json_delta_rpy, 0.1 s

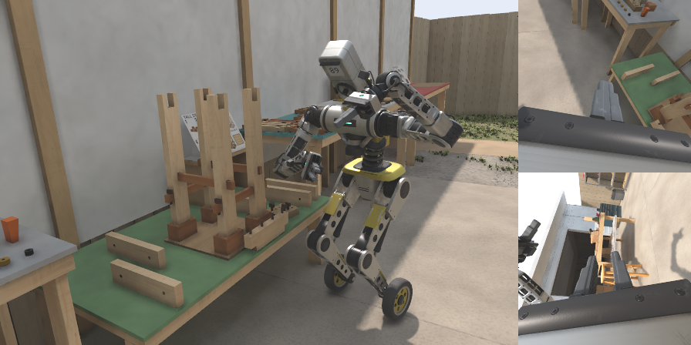R 420 100 404, 63 78 -3, 26 -24 -94, 22. L 566 323 640, 80 -29 -52, -32 -95 4, 0. Base. Camera 1524 1073 846, -62 -73 -28, -75 66 -5

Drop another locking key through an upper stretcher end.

{"right": {"position": {"x": -8.0, "y": -15.4, "z": 0.4}, "rotation": {"roll": -0.8, "pitch": -3.4, "yaw": -1.9}}}
